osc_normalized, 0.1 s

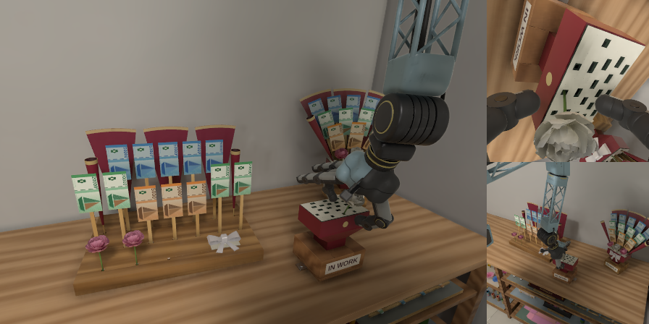R 559 -267 178, 45 -18 -87, 88 24 41, 56, tips 0 -41 164, 30 123 158, 0 39 166, -30 124 157. Base. Camera 188 232 490, 82 -47 -33, -49 -87 3

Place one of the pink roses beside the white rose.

[-0.029, 0.007, 0.061, 0.000, 0.000, 0.000, 0.22, 0.000, 0.000, 0.000, 0.000, 0.000, 0.000, 0.000, 0.000, 0.000, 0.000, 0.000, 0.000, 0.000, 0.000, 0.000]
